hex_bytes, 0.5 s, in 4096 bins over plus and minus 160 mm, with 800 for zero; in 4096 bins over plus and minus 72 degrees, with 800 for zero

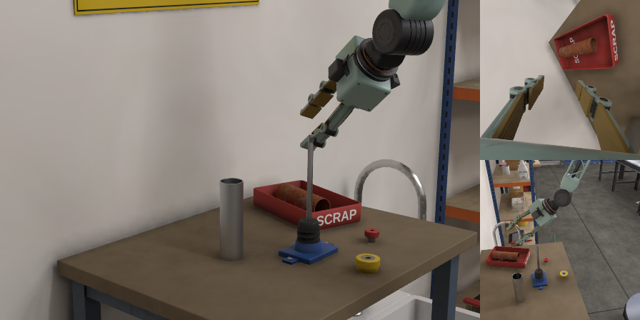R 157 344 1719, -44 65 62, -4 68 -73, 75. Camera 577, 0 24 97, 100 0 0

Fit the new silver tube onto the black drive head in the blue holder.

5118BB4A978279A400925
